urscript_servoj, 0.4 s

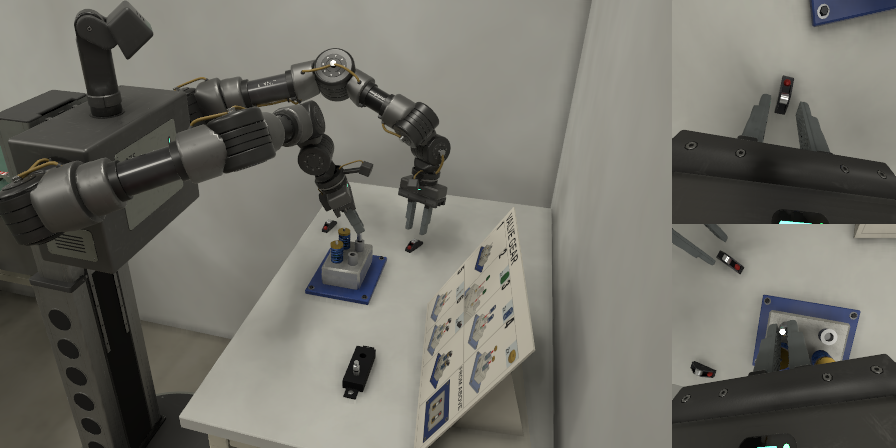R joints 109 -21 -104 75 -67 -4 -14, 535 184 128, 42 18 -89, 38 -92 -1, 10. L joints 108 23 -140 61 -54 44 -161, 647 332 62, -7 -16 -98, -92 40 0, 32. Torso joints 723. Base. Camera 848 -981 830, -26 83 -50, 95 30 0
servoj([1.9027, -0.3710, -1.8158, 1.3098, -1.1668, -0.0618, -0.2418]) # right
rq_move(231) # right
servoj([1.8812, 0.4046, -2.4476, 1.0593, -0.9424, 0.7680, -2.8071]) # left
rq_move(181) # left
set_torso([0.723])
set_base([0.000, 0.000, 0.0000])

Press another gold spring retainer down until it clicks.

servoj([1.8886, -0.3737, -1.8256, 1.3067, -1.1588, -0.0724, -0.2432]) # right
rq_move(255) # right
set_base([0.000, 0.000, -0.0001])
